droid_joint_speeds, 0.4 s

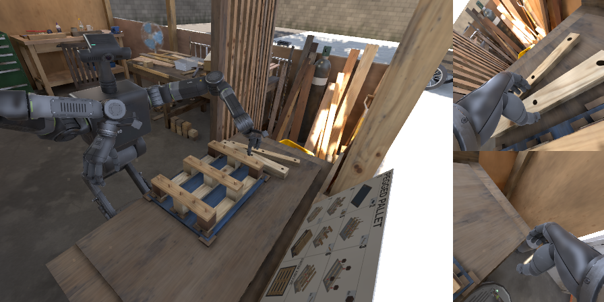R joints 146 39 -118 131 -76 104 -34, 346 -225 211, 0 0 -100, 37 -93 0, 62, tips 15 8 125, 21 85 126, 4 85 126, -12 85 122, -27 88 109. L joints 116 38 -125 77 81 -94 124, 565 388 92, -1 0 -100, 1 -100 0, 60, tips 15 -9 125, 20 -84 126, 4 -84 126, -13 -85 121, -28 -87 109. Torso joints 245. Base. Camera 980 -443 726, -47 67 -58, 80 60 5

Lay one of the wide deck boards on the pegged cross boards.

[0.00, 0.00, 0.00, 0.00, 0.00, 0.00, 0.00, 0.35, 0.000, 0.000, 0.000, 0.000, 0.000, 0.000, 0.000, 0.000, 0.000, 0.000, 0.000, 0.000, 0.000, 0.000, 0.000, -0.08, -0.01, 0.00, -0.01, -0.03, 0.06, 0.04, 0.38, 0.000, 0.000, 0.000, 0.000, 0.000, 0.000, 0.000, 0.000, 0.000, 0.000, 0.000, 0.000, 0.000, 0.000, 0.000, 0.000, 0.000, 0.000, 0.000]
